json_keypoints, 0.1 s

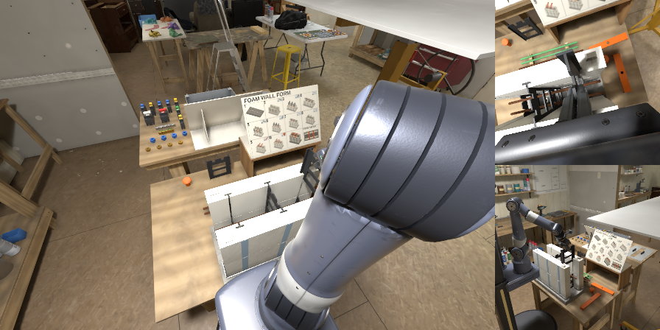R 349 -253 446, 46 1 -89, 2 -100 0, 4. Base. Head -20 47. Camera 15 125 920, 64 -24 -73, -35 -94 0
{"arm": {"points": [294.3, -253.8, 552.7, 348.9, -241.0, 446.0, 349.4, -264.6, 446.0]}, "base": [0.0, 0.0, 0.000], "head": [-0.355, 0.819]}

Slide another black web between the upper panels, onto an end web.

{"arm": {"points": [294.3, -253.7, 530.4, 348.9, -242.7, 423.7, 349.3, -262.7, 423.7]}, "base": [-0.2, 0.0, 0.000]}
